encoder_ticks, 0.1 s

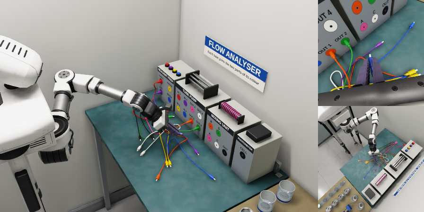R joints -71 102 87 127 103 45 -36, 755 -38 96, 60 -37 -71, -52 -86 0, 8. Torso joints 574. Base. Camera 150 -954 1028, 40 71 -58, 87 -49 0
1243,3206,3043,3490,3224,2565,1642,8,574,0,0,2048

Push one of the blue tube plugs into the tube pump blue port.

1171,3209,3042,3499,3271,2595,1564,0,574,0,0,2048
